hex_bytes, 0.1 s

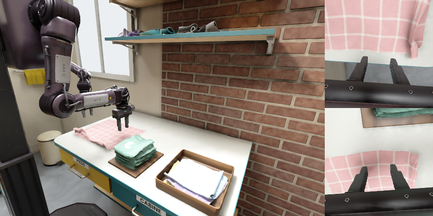R -227 426 894, 0 100 0, -56 0 -83, 45. L -523 426 1093, 0 100 0, -56 0 -83, 45. Base. Camera 530, 0 32 95, 100 -1 0

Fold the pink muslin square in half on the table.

8037EA8938008008009667FB7F588F80080080097A800800800
